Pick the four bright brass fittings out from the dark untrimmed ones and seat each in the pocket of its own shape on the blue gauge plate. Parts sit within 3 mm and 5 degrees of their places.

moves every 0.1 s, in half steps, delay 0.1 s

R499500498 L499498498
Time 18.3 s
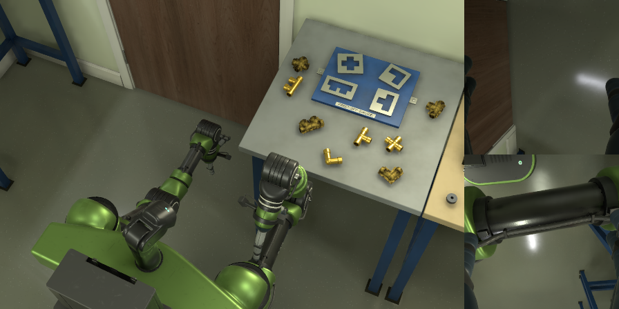C559 R502889418500600500545500589126t500425646i512574647m488574647e521913460 L458999568522588543461548421126t500575645i512426647m488426647e414970481

R499498498 L500496500
R499492498e500496500 L500492500e501490502
R499484498e500488500 L500484500e501484502
R500476497e502480499 L499476498e501474502
R500470497e502474499 L499466498e501466502
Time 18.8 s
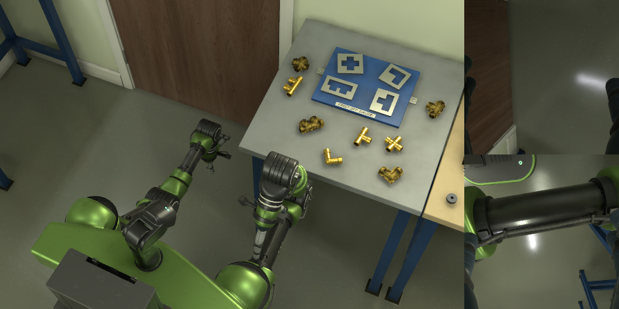C559 R502887418500600500545500589126t500425646i512574647m488574647e521912460 L458999568522588543461548421126t500575645i512426647m488426647e414969481

R500462497e502466499 L499460498e501458502
R499454498e500458500 L499452498e501452502
R499446498e500450500 L500444497e501448502
R499438498e500442500 L500436497e501446502
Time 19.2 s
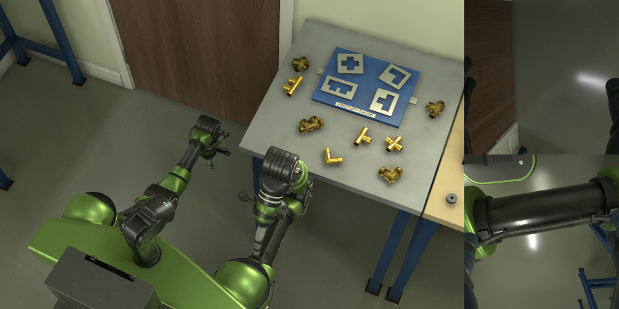C559 R502880418500600500545500589126t500425646i512574647m488574647e521906460 L457999568522588543461548421126t500575645i512426647m488426647e414963481

R498436497e500440500 L502436499e501444502
R498440497e500444500 L500440500e502444503
R499446498e500450500 L499444498e502444503
R499446498e500450500 L499444498e501444502
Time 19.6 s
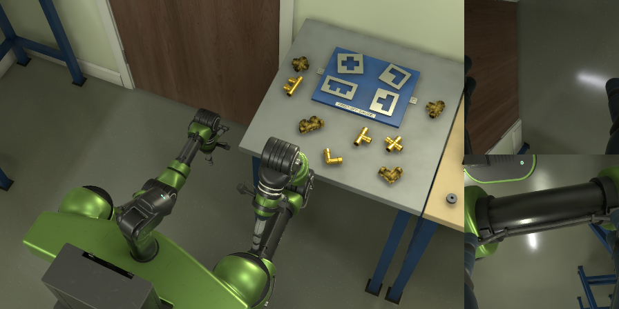C559 R502870418500600500545500589126t500425646i512574647m488574647e521896460 L458999568522588543461548422126t500575645i512426647m488426647e414954480

R499444498e500450500 L499444498e501444502
R500448497e502452499 L499446498e502444503
R500448497e502452499 L499446498e502444503
R500446497e502450499 L499446498e502444503
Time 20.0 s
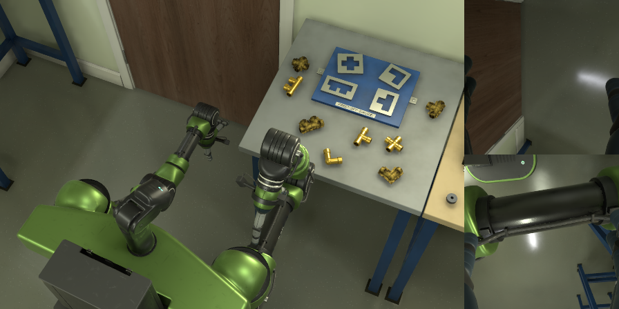C559 R502861418500600500545500589126t500425646i512574647m488574647e521887460 L458999568522588543461548421126t500575645i512426647m488426647e414945480

R499446498e500450500 L499446498e502444503
R499444498e500450500 L499444498e502444503
R499448498e500452500 L499446498e502444503
R499448498e500452500 L500446500e502444503
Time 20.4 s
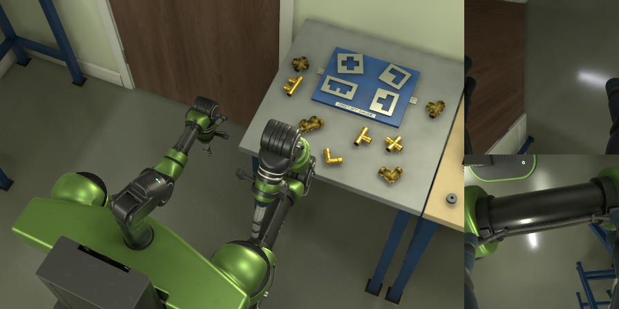C559 R502852418500600500545500589126t500425646i512574647m488574647e521878460 L458996568522588543461548421126t500575645i512426647m488426647e414936480

R499450498e500454500 L500448500e502446503
R499448498e500454500 L500448500e502446503
R498448497e500452500 L500448497e501446502
R499448496e500452500 L500448497e501444502
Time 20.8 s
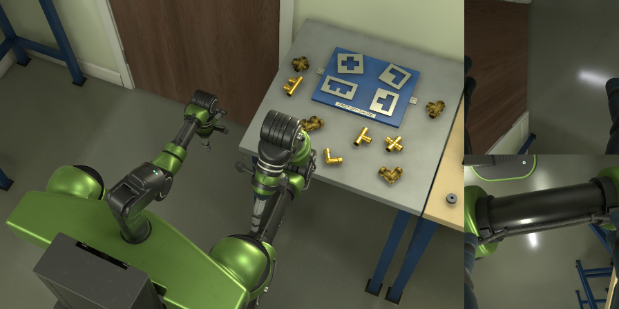C559 R502843418500600500545500589126t500425646i512574647m488574647e521869460 L458987568522588543461548421126t500575645i512426647m488426647e414927481

R499450496e502454499 L500448497e501444502
R500450497e502454499 L499448498e502444503
R499446498e500450500 L499444498e502444503
R499446498e500450500 L499444498e501444504
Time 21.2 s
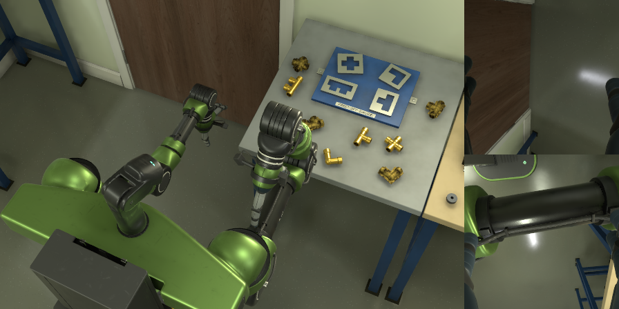C559 R502835418500600500545500589126t500425646i512574647m488574647e521860460 L458979568522588543461548421126t500575645i512426647m488426647e414918480

R499446498e500450500 L499444498e502444503
R499448498e500454500 L499448498e502444503
R499446498e500452500 L499446498e502444503
R499448498e500452500 L499446498e502444503
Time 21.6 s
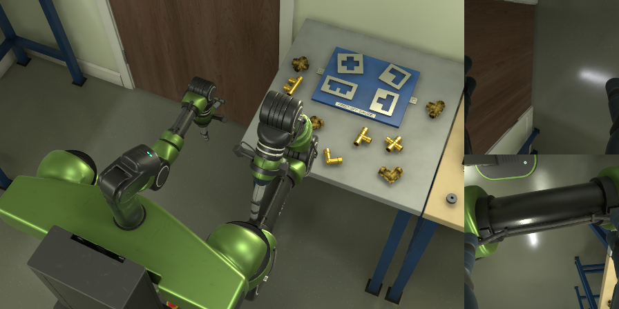C559 R502826418500600500545500589126t500425646i512574647m488574647e521851460 L458970568522588543461548421126t500575645i512426647m488426647e414910480

R499446496e500450500 L499444498e502444503
R499446496e502450499 L499444498e502444503
R500448497e502452499 L499448498e502444503
R499448498e500454500 L499448498e502444503
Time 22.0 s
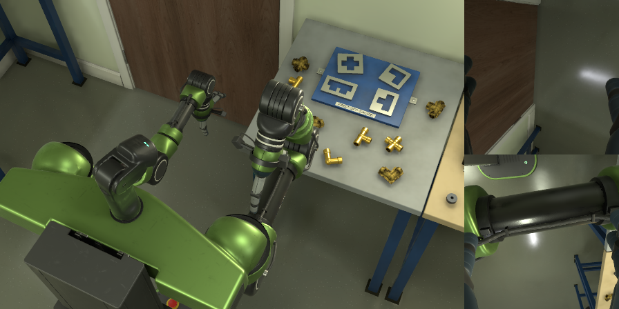C559 R502817418500600500545500589126t500425646i512574647m488574647e521842460 L458961568522588543461548421126t500575645i512426647m488426647e414901480

R499446498e500452500 L500446497e502444503
R499448498e500452500 L500446497e502444503
R498446497e500452500 L500444497e502444503
R498448497e500452500 L499446498e502444503
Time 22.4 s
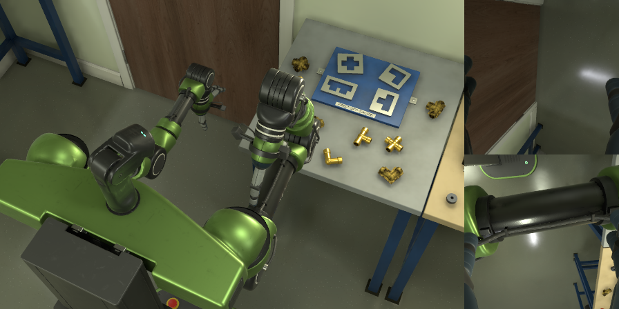C559 R502808418500600500545500589126t500425646i512574647m488574647e521834460 L458952568522588543461548421126t500575645i512426647m488426647e414892480

R498446497e500452500 L499446498e501444504
R500448497e502452499 L499446498e501444504
R500448497e502454499 L499446498e502444503
R500450497e502454499 L499448498e502444503
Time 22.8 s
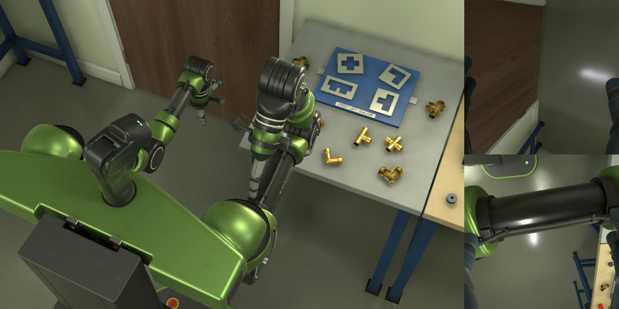C559 R502799418500600500545500589126t500425646i512574647m488574647e521825460 L458943568522588543461548421126t500575645i512426647m488426647e414883480

R499452498e499458498 L499452498e502444503
R498458497e499464498 L499458498e502444503
R498466497e499472498 L499464498e502450503
R498474497 L499472498e502462503
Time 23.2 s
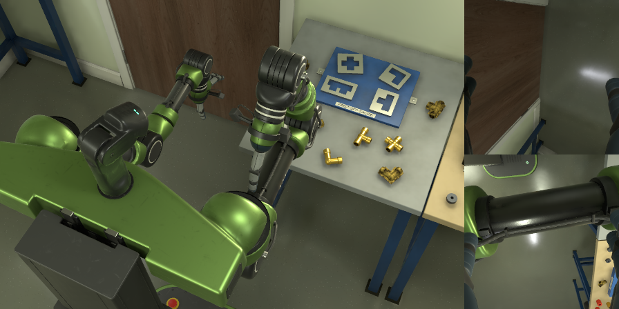C559 R502791418500600500545500589126t500425646i512574647m488574647e521817460 L458936568522588543461548421126t500575645i512426647m488426647e414874480

R499484498 L500482497e502476503
hold
R500496497 L500494497
L499496498
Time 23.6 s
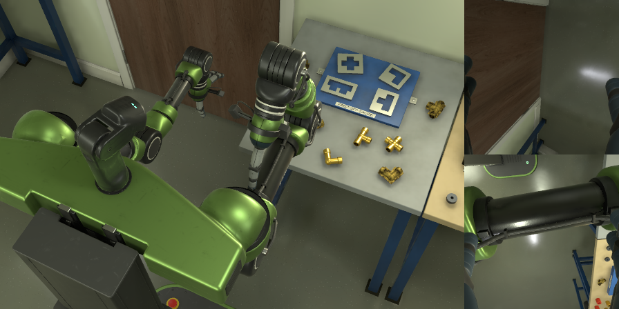C559 R502789418500600500545500589126t500425646i512574647m488574647e521814460 L458933568522588543461548421126t500575645i512426647m488426647e414870480

hold
hold
R498496497 L499494498
R499490498e500494500 L499488498e502488503
R499480498e500484500 L499478498e502478503
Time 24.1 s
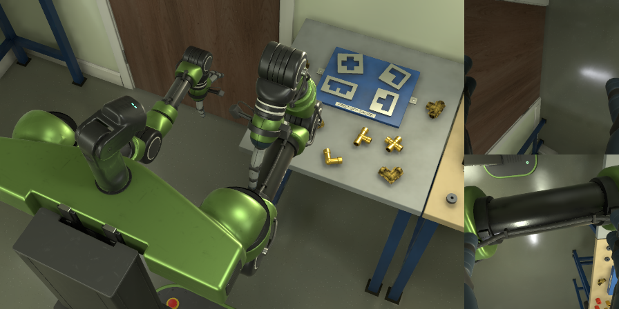C559 R502789418500600500545500589126t500425646i512574647m488574647e521813460 L458933568522588543461548421126t500575645i512426647m488426647e414870480

R499466498e500470500 L499466498e502462503
R499452496e500458500 L500452497e502452503
R499440496e500444500 L500440497e502446503
R499436496e501440502 L500434497e502444503
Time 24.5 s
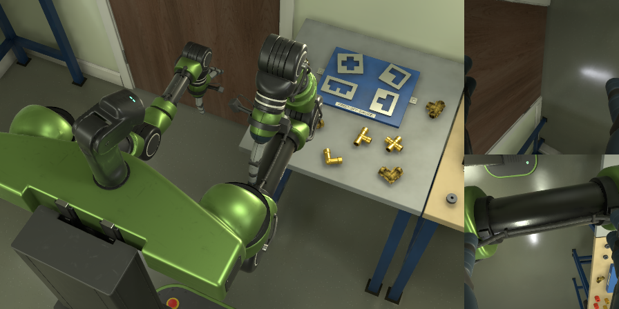C559 R502783418500600500545500589126t500425646i512574647m488574647e521809460 L458927568522588543461548421126t500575645i512426647m488426647e414865480

R498440497e500444500 L499438498e502444503
R499444498e500450500 L498442497e501444504
R499446498e500452500 L499446498e501444504
R499448498e500454500 L499448498e502444503
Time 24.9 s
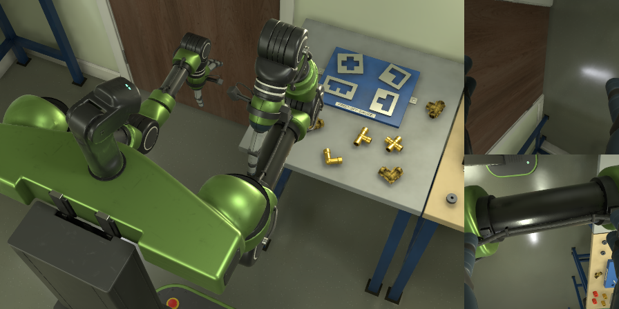C559 R502772418500600500545500589126t500425646i512574647m488574647e521798460 L458916568522588543461548421126t500575645i512426647m488426647e414857480

R498448497e500452500 L499446498e502444503
R499450496e500454500 L499448498e502444503
R499450496e502456499 L498450497e502444503
R500446497e502452499 L499446496e502444503
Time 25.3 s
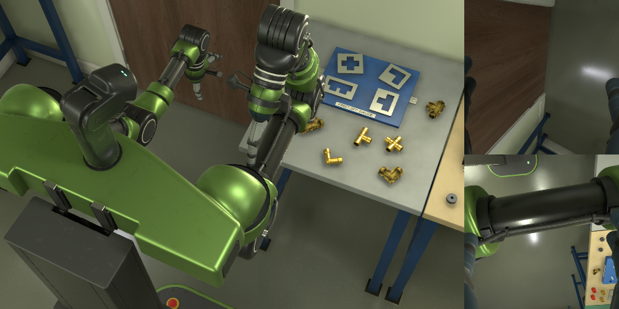C559 R502764418500600500545500589126t500425646i512574647m488574647e521789460 L458908568522588543461548421126t500575645i512426647m488426647e414848480

R499448498e500454500 L500446497e502442503
R499446498e500450500 L500444497e504442505
R498448497e500454500 L499446498e502442506
R498448497e500452500 L499446498e501442504
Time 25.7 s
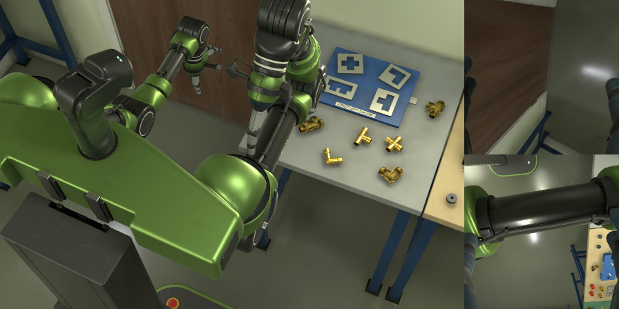C559 R502755418500600500545500589126t500425646i512574647m488574647e521781460 L458899568522588543461548421126t500575645i512426647m488426647e414839480

R498448497e500452500 L499446498e501442504
R499446496e502452499 L499446498e501442504
R499448496e502454499 L498448497e502442503
R500456497e500462497 L498456497e502442506
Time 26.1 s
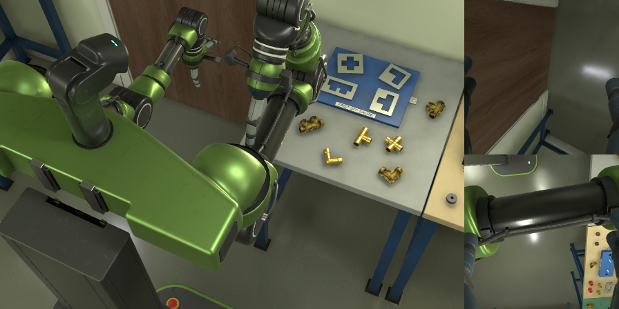C559 R502746418500600500545500589126t500425646i512574647m488574647e521772460 L458890568522588543461548421126t500575645i512426647m488426647e414830480

R499470498e499476498 L499468496e504452505
R499484498 L500482497
hold
hold
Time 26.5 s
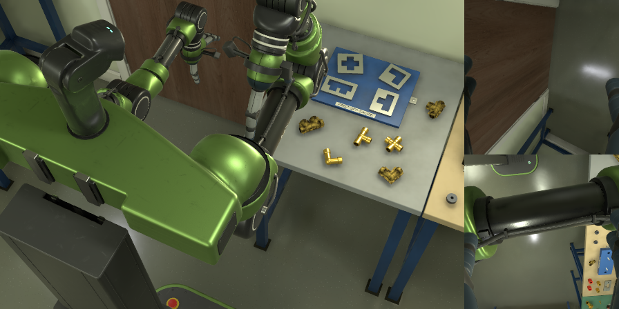C559 R502741418500600500545500589126t500425646i512574647m488574647e521766460 L458886568522588543461548421126t500575645i512426647m488426647e414822480

hold
hold
hold
L503488490497496492500t500496500i500504500m500504500
L512478483493490485500t500488500i500512500m500512500
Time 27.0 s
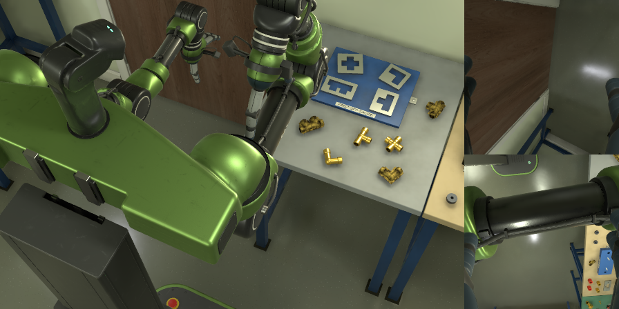C559 R502741418500600500545500589126t500425646i512574647m488574647e521766460 L458885568522588543461548421126t500575645i512426647m488426647e414822480

L522464473487484473500t500488500i500512500m500512500
L530452464482480463500t500489500i500511500m500511500
L536440455478476454500t500489500i500511500m500511500
L539430450474474449500t500489500i500511500m500511500
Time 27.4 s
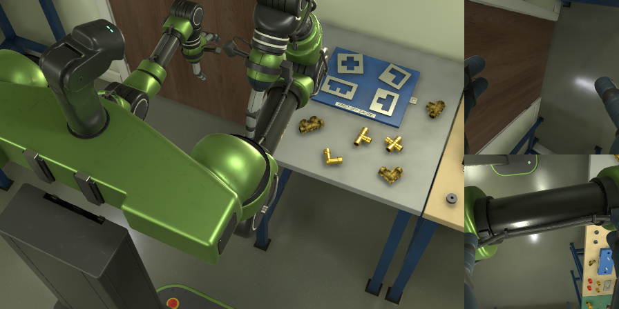C559 R502741418500600500545500589126t500425646i512574647m488574647e521766460 L461881564530587539474547416106t500562646i512439647m488439647e412824479

L539426445473474448500t500489500i500511500m500511500
L537424444473474448500t500496500i500503500m500503500
L535422440471476449500t500484499i500512500m500512500
L532420440469478450500t500498500i500501500m500501500
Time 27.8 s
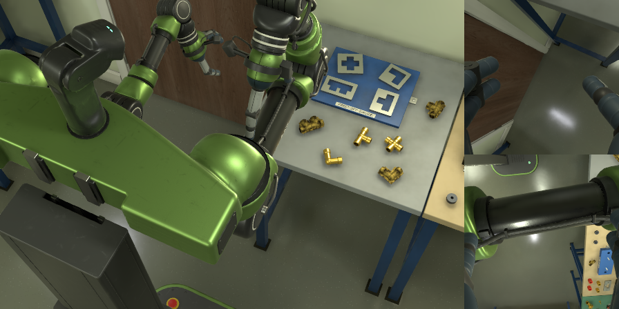C559 R502741418500600500545500589126t500425646i512574647m488574647e521766460 L468869556549581533500537407083t500550646i512451647m488451647e407829475

L529418440468482452500t500487499i500511499m500511499
L527420439469484453500t500505500i500498500m500498500
L522422440470486458500
L520424444470488460500i500495500m500495500
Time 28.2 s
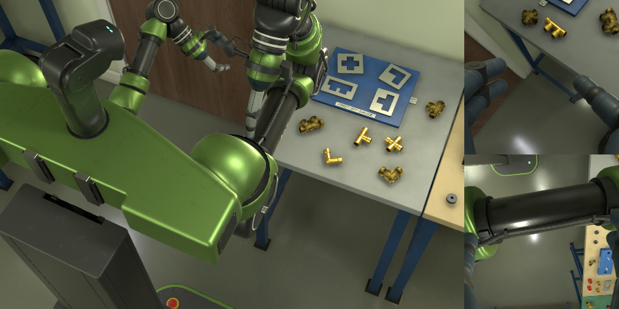C559 R502741418500600500545500589126t500425646i512574647m488574647e521766460 L474855546566570526519518403066t500541646i512458647m488458647e403833470

L515434451474490467500
L512446460479492473500
L507464472485496481500
L505478484490498487500
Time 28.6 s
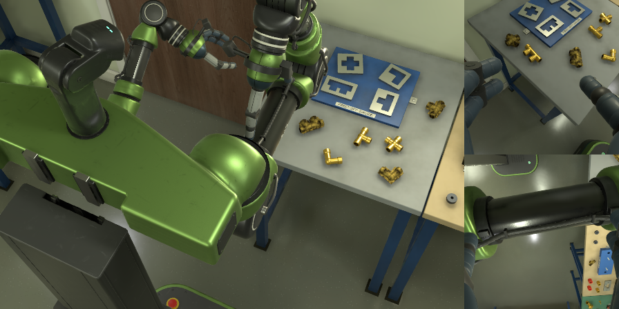C559 R502741418500600500545500589126t500425646i512574647m488574647e521766460 L477843537577560521527498404077t500548646i512454647m488454647e401836465

hold
hold
hold
hold
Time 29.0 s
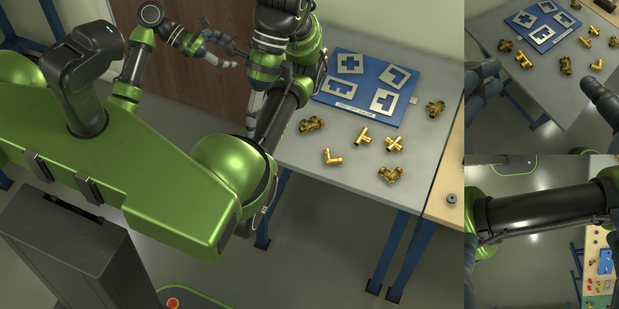C559 R502741418500600500545500589126t500425646i512574647m488574647e521766460 L478841535580556519528492404077t500548646i512453647m488453647e400837464

hold
hold
L499496496
hold
hold
L498498497
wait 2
B501500497
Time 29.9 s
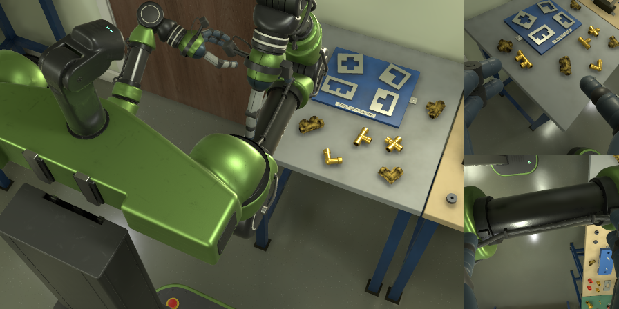C559 R502741418500600500545500589126t500425646i512574647m488574647e521766460 L478840535580556519528492404077t500548646i512453647m488453647e400837464

B503500490
B507500479
B511501467
L504500499 B515501456
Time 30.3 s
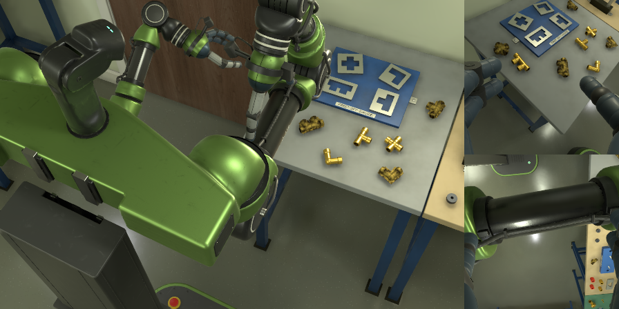C559 R503741417500600500548500588126t500425646i512574647m488574647e524766458 L483840534581556516525492403077t500548646i512453647m488453647e403837466

R504500499 B518500446
B520500439
B522500432
B524500427
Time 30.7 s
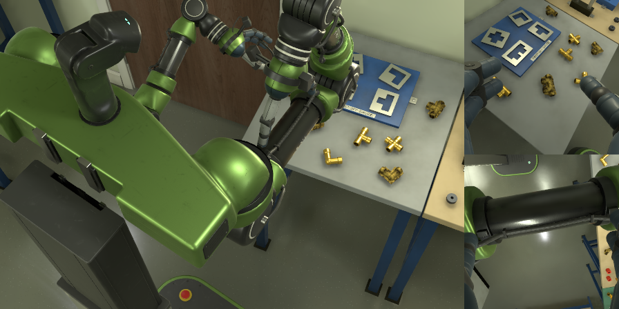C559 R512741412500600500561500579126t500425646i512574647m488574647e538766448 L510841531583556503510492401077t500548646i512453647m488453647e420837475

B525500424
B525500423
B525499423
B525500425
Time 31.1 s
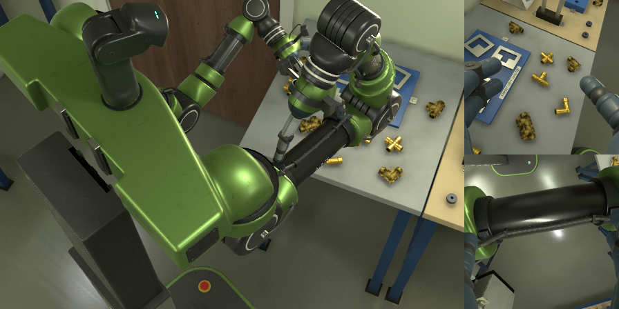C559 R522741400500600500577500564126t500425646i512574647m488574647e556766430 L547841517581556485487492401077t500548646i512453647m488453647e447837483

B523500428
B521500434
B519500442
B516500450
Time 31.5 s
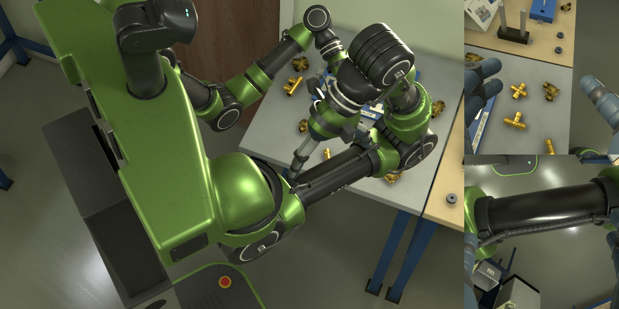C559 R529741388500600500589500545126t500425646i512574647m488574647e568766410 L579841496576556467466492406077t500548646i512453647m488453647e473837485

B513500460
B510501471
B506501482
hold
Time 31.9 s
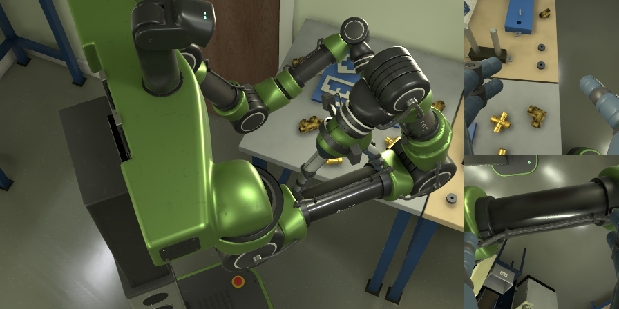C559 R532741379500600500594500534126t500425646i512574647m488574647e574766397 L595841481571556458454492411077t500548646i512453647m488453647e489837483

hold
hold
hold
hold
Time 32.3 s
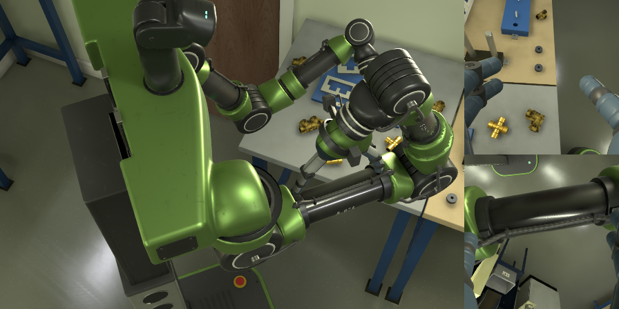C559 R531741379500600500595500533126t500425646i512574647m488574647e574766395 L595840479571556457453492412077t500548646i512453647m488453647e490837483

hold
hold
hold
hold
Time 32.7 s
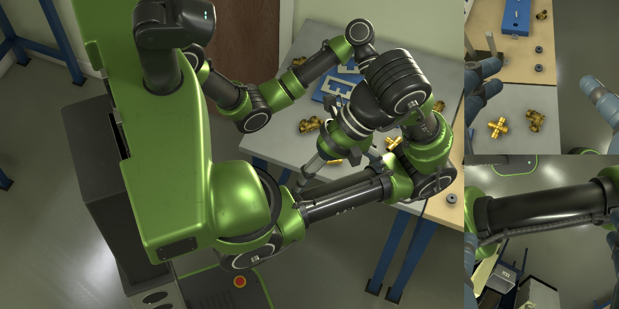C559 R532741379500600500595500533126t500425646i512574647m488574647e574766395 L596841479571556457453492412077t500548646i512453647m488453647e490837483

L494500499
L494512502502500503500
L493528508506500505500
L488560517514500512500
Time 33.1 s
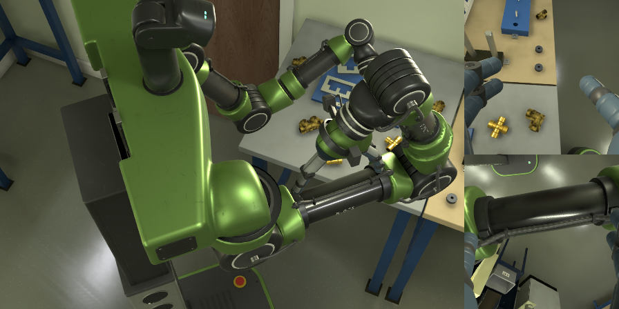C559 R531741379500600500595500533126t500425646i512574647m488574647e574766395 L595841480571557458453492412077t500548646i512453647m488453647e490837483

L481588525522502516500
L473612531534502522500
L471626535541502527500
L470632536546502533500
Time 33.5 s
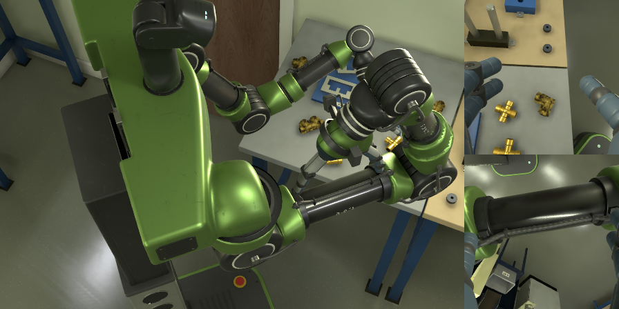C559 R532741379500600500595500533126t500425646i512574647m488574647e574766395 L593855484565567464453499412077t500548646i512453647m488453647e489838483

L470634536546502540500
L471634535547500545500
L469630539545500546500
L462616549541502547500
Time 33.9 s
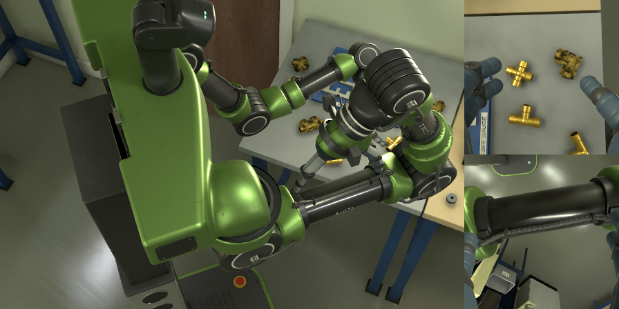C559 R531741379500600500595500533126t500425646i512574647m488574647e574766395 L588878490549586484451511414077t500548646i512453647m488453647e490837481

L455596560534502544500
L455566560525502536500
L462540549516500528500
L474518532509500518500
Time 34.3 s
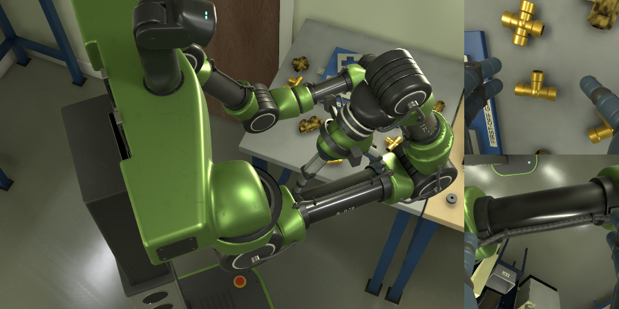C559 R532741379500600500595500533126t500425646i512574647m488574647e574766395 L581897500525597502446516417077t500548646i512453647m488453647e496834482

L485508514504500512500
L494502505
L497498500500500503500
hold
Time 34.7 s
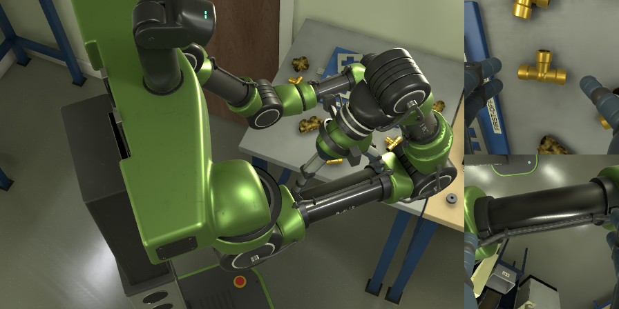C559 R531741379500600500595500533126t500425646i512574647m488574647e574766395 L578899504517598506445514418077t500548646i512453647m488453647e498833483

hold
hold
L496496501504500492500
L494498502505500486500
L490516510502498499500
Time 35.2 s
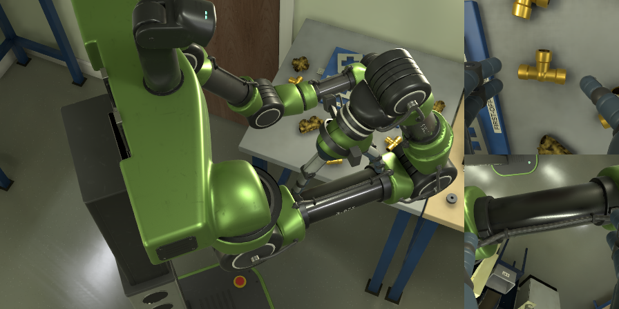C559 R532741379500600500595500533126t500425646i512574647m488574647e574766395 L578899504517598506445515418077t500548646i512453647m488453647e498833483

L489534519495496516500
L492544519490496530500
L496544511488498534500t500496500i500504500m500504500
L498538504492500526500t500495500i500505500m500505500
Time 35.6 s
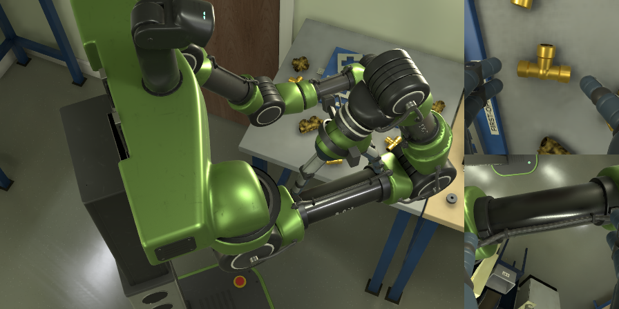C559 R531741379500600500595500533126t500425646i512574647m488574647e574766395 L577904507512599505445511417077t500548646i512453647m488453647e501830486

L496530498495500514500i500505500m500505500
L495518496t500495500i500505500m500505500
L495508496t500495500i500505500m500505500
Lt500495500i500505500m500505500
